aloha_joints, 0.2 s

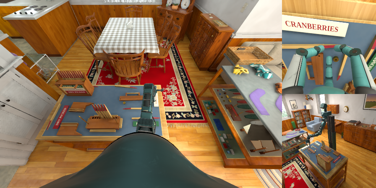R joints 6 29 71 -13 -62 -159, 601 -77 925, 0 0 -100, -91 41 0, 32, tips 0 -24 152, 22 12 152, -21 12 152. Torso joints 793. Base. Camera 105 0 1679, 59 1 -81, 1 -100 0
[0.105, 0.501, 1.245, -0.230, -1.085, -2.783, 0.22, 0.000, -0.024, 0.152, 0.022, 0.012, 0.152, -0.021, 0.012, 0.152, 0.793, 0.000, 0.000, 0.000]

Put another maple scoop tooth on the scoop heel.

[0.108, 0.501, 1.201, -0.233, -1.041, -2.780, 0.22, 0.000, -0.024, 0.152, 0.022, 0.012, 0.152, -0.021, 0.012, 0.152, 0.793, 0.000, 0.000, 0.000]
